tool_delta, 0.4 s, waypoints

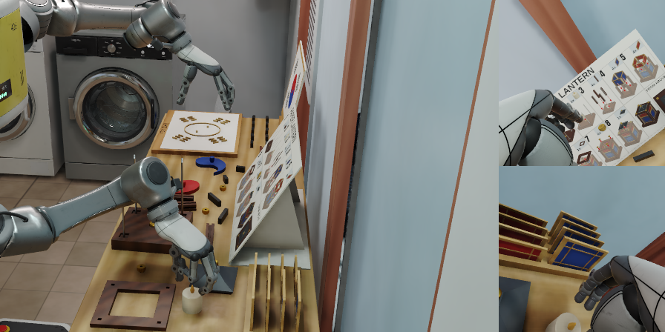R -83 771 1122, 0 100 0, 83 0 -56, 48, tips 13 19 134, 26 83 135, 6 83 136, -11 44 72. L -93 539 1571, 0 100 0, -100 0 9, 104, tips 9 10 133, 25 -112 135, 7 -113 135, -11 -113 131. Base. Camera 842, 2 41 91, 100 -4 0

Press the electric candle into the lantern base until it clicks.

R500499536500500500499t500500500i500499500m500500500r500500500 L499500500 B500500500
